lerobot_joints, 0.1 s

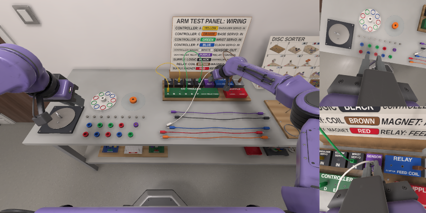R joints 100 36 56 55 -54 -45 10, 752 -316 71, 55 14 -83, 26 -97 0, 11. L joints 170 76 35 132 -49 -101 80, 421 291 245, 37 0 -93, 0 -100 0, 21. Torso joints 685. Head 0 52. Camera 124 0 595, 62 0 -78, 0 -100 0
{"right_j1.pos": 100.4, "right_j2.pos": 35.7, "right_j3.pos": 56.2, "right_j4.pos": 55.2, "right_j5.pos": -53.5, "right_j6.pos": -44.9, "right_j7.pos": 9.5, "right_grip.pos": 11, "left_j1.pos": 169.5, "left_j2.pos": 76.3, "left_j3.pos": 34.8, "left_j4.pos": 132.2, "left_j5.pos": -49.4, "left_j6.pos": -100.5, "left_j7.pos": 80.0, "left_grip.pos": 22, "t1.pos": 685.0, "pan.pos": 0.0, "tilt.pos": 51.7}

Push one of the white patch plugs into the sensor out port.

{"right_j1.pos": 99.0, "right_j2.pos": 35.0, "right_j3.pos": 56.4, "right_j4.pos": 53.9, "right_j5.pos": -53.1, "right_j6.pos": -44.5, "right_j7.pos": 8.6, "right_grip.pos": 0, "left_j1.pos": 169.3, "left_j2.pos": 75.9, "left_j3.pos": 34.9, "left_j4.pos": 132.0, "left_j5.pos": -49.4, "left_j6.pos": -100.2, "left_j7.pos": 79.9, "left_grip.pos": 22, "t1.pos": 684.7, "pan.pos": -0.1, "tilt.pos": 51.7}
